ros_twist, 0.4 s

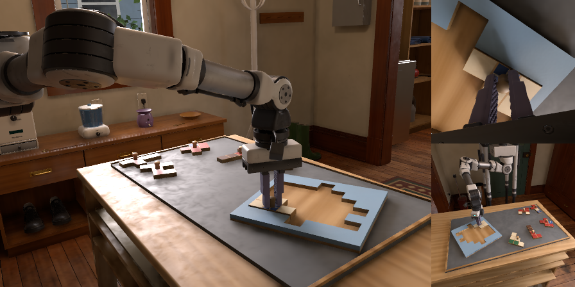R 650 -337 43, 0 0 -100, -91 41 0, 14. Base. Camera 146 -862 382, 55 79 -28, 81 -59 -5

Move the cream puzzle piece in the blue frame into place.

twist: {linear: {x: -0.002, y: 0.000, z: -0.002}, angular: {x: 0.00, y: -0.01, z: 0.00}}
gripper: {position: 0.032}
cmd_vel: {linear: {x: 0.000, y: 0.000}, angular: {z: 0.000}}
